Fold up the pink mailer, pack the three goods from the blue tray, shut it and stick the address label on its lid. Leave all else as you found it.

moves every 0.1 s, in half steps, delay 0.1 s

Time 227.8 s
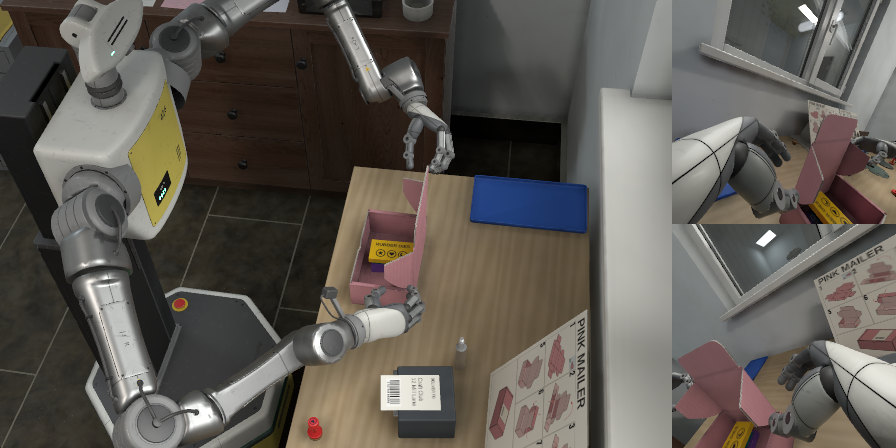C549 R513845497519538591598499480040t514522634i524579635m507579635r489580631e404818412 L530841581472551418410517541040t514477634i525421636m507421635r489420631e467769677

R518494498518502498500 L506514492481476525500
L506514492483478526500
R498498500 L506514492483478526500
L505510493486482520500
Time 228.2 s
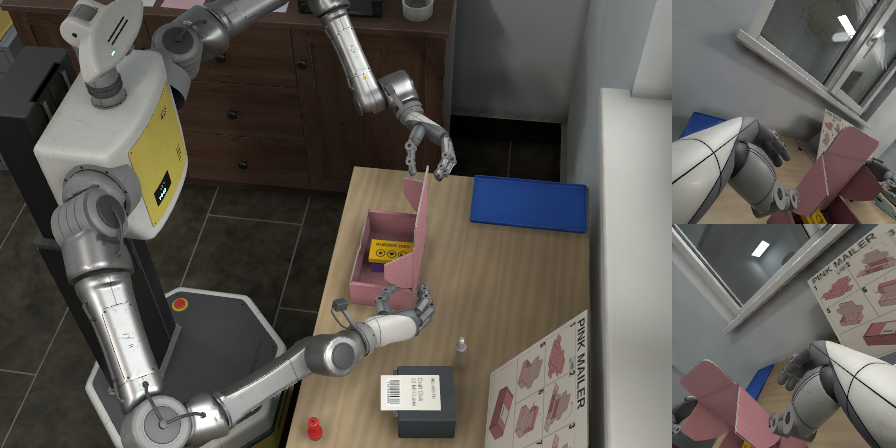C549 R516844497520530593598500479040t514522634i524579635m507579635r489580631e404821414 L532843579478535409403503524040t514477634i525421636m507421635r489420631e467776678

Le507510494
hold
L498498500500500500500
L498498500
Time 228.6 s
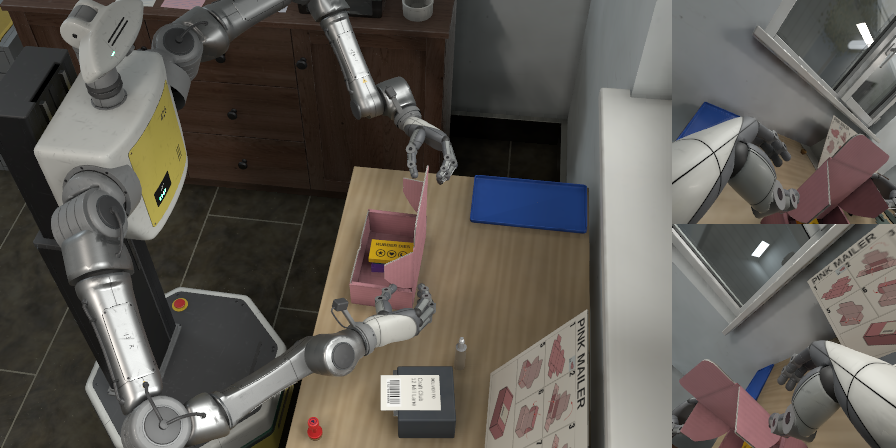C549 R516844497520531593598500479040t514522634i524579635m507579635r489580631e404821414 L533844578481531407402500520040t514477634i525421636m507421635r489420631e467776678

hold
R499498515 L495498485
R502498538 L489496461
R505498552 L486498446500502500500
R504498552 L482498449
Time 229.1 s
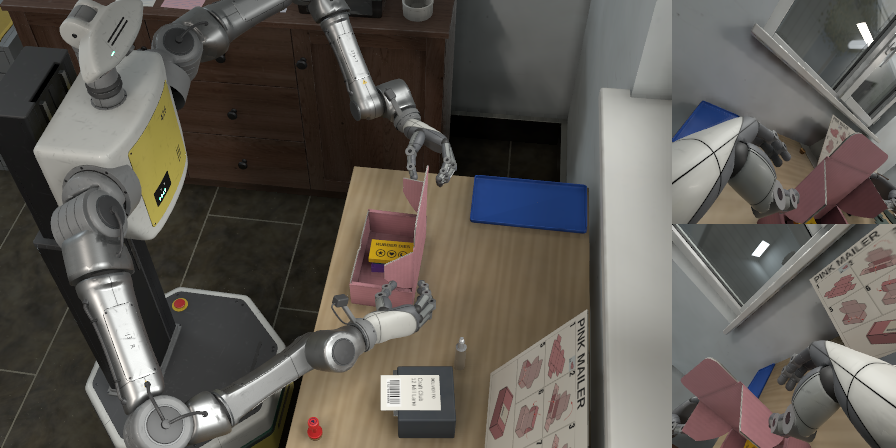C549 R517844502520531593598500479040t514522634i524579635m507579635r489580631e407825417 L532844573481531407402500520040t514477634i525421636m507421635r489420631e469778676

R500498547 L482498455
R497498544 L479498462
R497498540 L480498464e520496477
R498498537 L484498465
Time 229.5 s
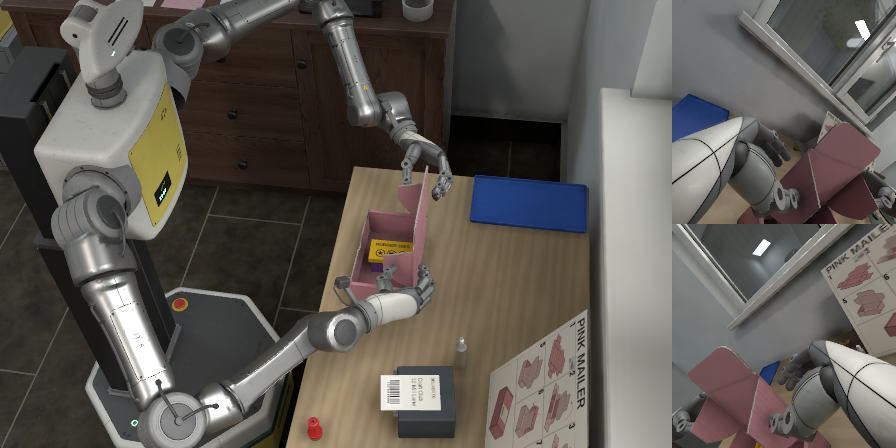C549 R517844512520531593598500479040t514522634i524579635m507579635r489580631e409830422 L528844564480530407402500521040t514477634i525421636m507421635r489420631e471779673

R498498529 L487496470
R500500516 L493498485
R499498504
Ri500500501 L498498498t500501501
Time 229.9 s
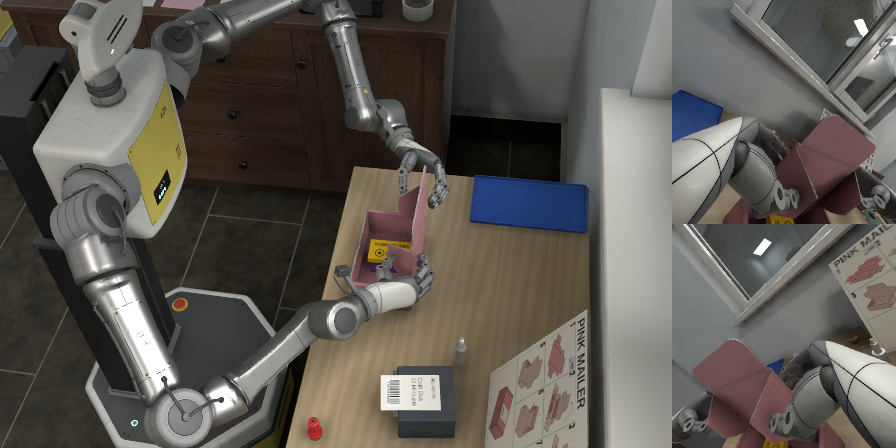C549 R518844517520531593598500479040t514522634i524579635m507579635r489580631e411832425 L527844560480530407402500521040t514477634i525421636m507421635r489420631e473777671

hold
R498498502t500499500i500498500m500497500r500497500 L497498495i500504500m500503500r500504500
R504500507i500495500m500496500r500496500 L500498490i500506500m500505501r500505500
R507500513i500495500m500496500r500496500 L501498485t500500499m500505500r500505500
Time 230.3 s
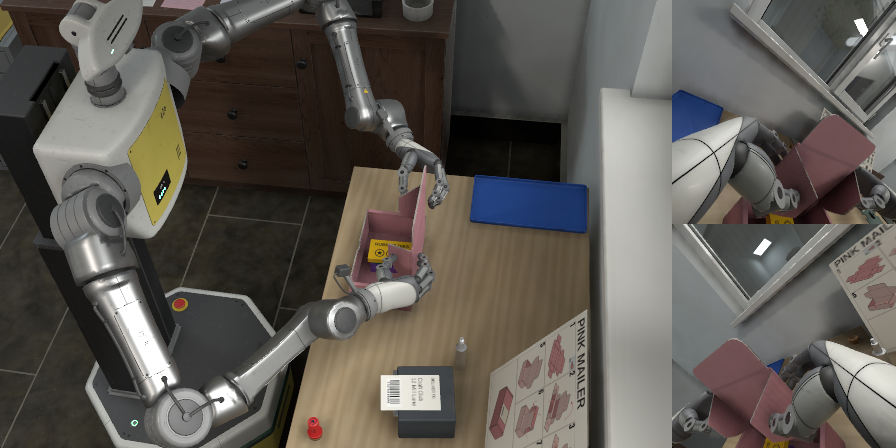C549 R517844517520531593598500479040t514522634i524579636m507579635r489579631e411832425 L527844560480531407402500521040t514478635i525422636m507421635r489421631e474777670

R507498515i500495500m500496500r500496500 L500498484i500506500m500505500r500505500
R505498515i500495500m500496500r500496500 L500498484i500506500m500506500r500505500
R507498513i500495500m500496500r499496500e518504508 L500498484i500506500m500505500r500505500
R507498513i500495500m500496500r499496500e518504508 L500498484i500500499m500505500r500505500
